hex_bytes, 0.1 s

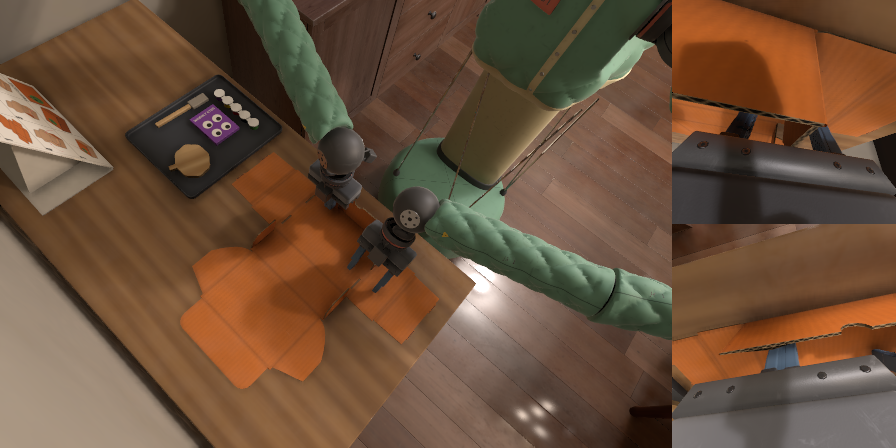R 80 838 449, 0 100 0, 75 0 -67, 0. L 160 849 279, -32 88 -35, 73 0 -68, 64. Base. Camera 866, 10 90 42, 99 -11 0

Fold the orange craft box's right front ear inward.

7DD7C876F80E801732FF28008008008008008006BE800800800
